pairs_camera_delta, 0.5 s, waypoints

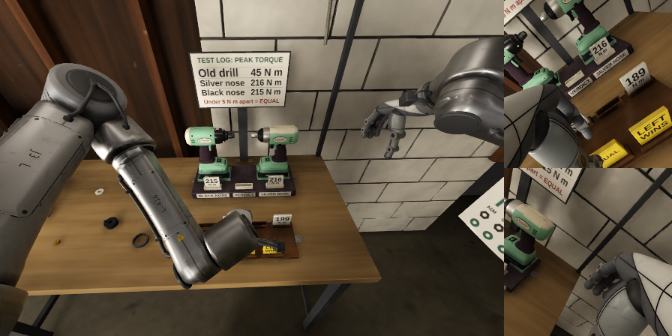R 335 -67 526, -1 76 65, -3 -65 76, 82, tips 11 2 134, 25 100 136, 7 100 136, -11 100 131. L -21 205 560, 0 75 66, 4 66 -75, 13, tips 15 -30 134, 17 -72 136, 7 -47 80, -11 -44 71. Base. Camera 1536, 0 -76 -65

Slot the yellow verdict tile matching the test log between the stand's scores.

R: position x=+0 y=+0 z=+0 grip=-1 thumb thumb_x=+0 thumb_y=+0 thumb_z=+0 middle middle_x=+0 middle_y=+1 middle_z=+0 ring ring_x=+0 ring_y=+1 ring_z=+0 | L: position x=+0 y=+1 z=+1 grip=-1 thumb thumb_x=+0 thumb_y=+1 thumb_z=+0 index index_x=+0 index_y=+0 index_z=+0 middle middle_x=-1 middle_y=+0 middle_z=+0 ring ring_x=+0 ring_y=+0 ring_z=+0 | base forward=+0 left=+0 turn_left=+0.0
